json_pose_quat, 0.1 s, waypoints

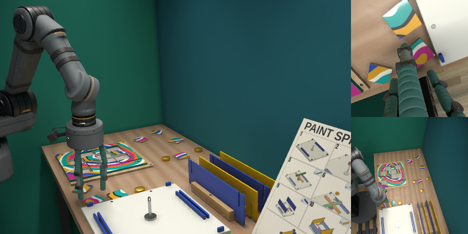R 343 -177 42, -3 9 -100, 29 -95 -10, 68. Base. Camera 138 -1195 522, 42 87 -27, 89 -45 -5
{"arm": {"position": [0.343, -0.177, 0.042], "rotation": [0.048, -0.988, -0.145, 0.009], "gripper": 0.068}, "base": [0.000, 0.000, 0.000]}

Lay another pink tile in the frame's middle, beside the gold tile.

{"arm": {"position": [0.343, -0.175, 0.043], "rotation": [0.044, -0.988, -0.148, 0.008]}}
